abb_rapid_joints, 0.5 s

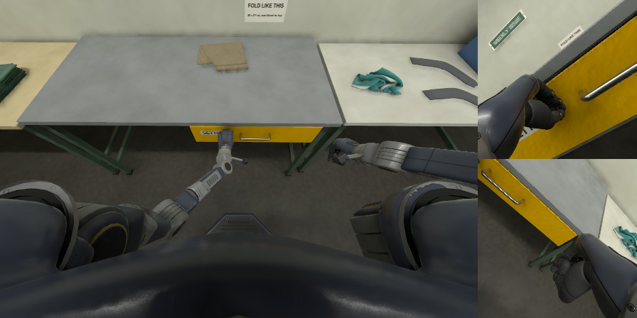R joints 83 103 -137 113 34 -16 68, 371 -368 903, -6 -1 -100, 99 8 -6, 0, tips 21 44 80, 17 48 125, 6 44 75, -10 40 66, -22 38 60. L joints -6 14 -31 45 63 36 -44, 588 43 751, 70 -4 -71, -71 4 -70, 0, tips 15 -42 124, 21 -51 126, 4 -48 124, -13 -51 122, -27 -53 110. Torso joints 636. Base. Head 0 64. Camera 94 -2 1476, 44 0 -90, 0 -100 0
T_ROB_R: MoveAbsJ [83.2,103.5,-137.2,113.2,33.9,-15.7,67.7], vmax, fine, tool0;
T_ROB_R: g_MoveTo 0.0;
T_ROB_R: Set_thumb [20.8,44.0,80.2];
T_ROB_R: Set_index [17.3,48.1,124.6];
T_ROB_R: Set_middle [6.0,43.7,74.6];
T_ROB_R: Set_ring [-10.0,40.0,66.1];
T_ROB_R: Set_little [-22.5,38.5,60.0];
T_ROB_L: MoveAbsJ [-6.2,14.4,-31.1,45.1,62.7,35.8,-43.6], vmax, fine, tool0;
T_ROB_L: g_MoveTo 0.0;
T_ROB_L: Set_thumb [14.5,-41.7,123.8];
T_ROB_L: Set_index [21.2,-51.5,125.8];
T_ROB_L: Set_middle [4.3,-48.0,123.8];
T_ROB_L: Set_ring [-12.6,-50.7,121.5];
T_ROB_L: Set_little [-27.1,-53.1,109.6];
Set_torso [635.9];
Set_base [0.0,0.0,0.0];
Set_head [0.0,64.1];

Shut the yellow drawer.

T_ROB_R: MoveAbsJ [83.0,103.5,-137.3,113.1,34.1,-15.7,67.7], vmax, fine, tool0;
T_ROB_R: Set_thumb [21.5,44.3,80.0];
T_ROB_R: Set_index [16.9,48.8,124.8];
T_ROB_R: Set_middle [6.0,43.3,74.7];
T_ROB_R: Set_ring [-10.0,40.0,65.9];
T_ROB_L: MoveAbsJ [-6.5,15.7,-31.0,43.7,63.0,35.6,-43.0], vmax, fine, tool0;
T_ROB_L: Set_thumb [14.7,-45.9,123.2];
T_ROB_L: Set_index [20.9,-49.0,125.0];
T_ROB_L: Set_middle [3.7,-50.9,125.5];
T_ROB_L: Set_ring [-12.7,-51.1,121.1];
T_ROB_L: Set_little [-27.2,-53.1,109.6];
